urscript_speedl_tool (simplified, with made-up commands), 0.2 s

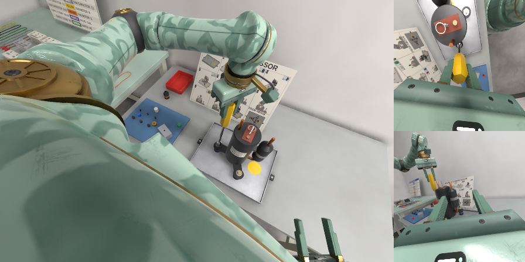R 289 450 -1, -3 -25 97, 100 -1 3, 60. L 95 369 290, 0 100 1, -87 0 -49, 29. Base. Head 44 59. Camera 665, 0 86 51, 100 0 0

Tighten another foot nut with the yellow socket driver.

right: speedl(in_tool([0.000, 0.000, 0.000, 0.00, 0.00, 0.00]), a=5)
right: rq_move(116)
left: speedl(in_tool([0.001, 0.000, -0.005, 0.00, 0.01, 0.14]), a=5)
left: rq_move(196)
set_base([0.000, 0.000, 0.00])
set_head([0.00, 0.00])
